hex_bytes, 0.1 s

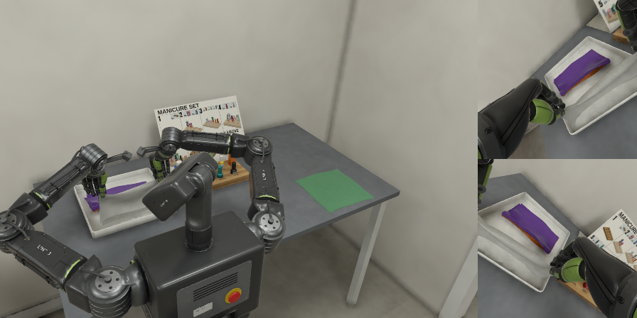R -262 808 1189, 4 100 -5, -58 6 81, 0, tips 16 39 125, 22 51 126, 3 48 126, -12 47 122, -28 49 110. L -438 804 1079, 2 100 -4, 44 -4 -90, 0, tips 16 -39 125, 23 -50 125, 4 -49 125, -13 -47 122, -28 -49 109. Base. Camera 967, 2 51 86, 100 -5 0

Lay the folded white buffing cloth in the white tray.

8017ED862821800803FFF8008008008008008008008008008008008008008008008078128687C580A802FFF800800800800800800800800800800800800800800800800800800
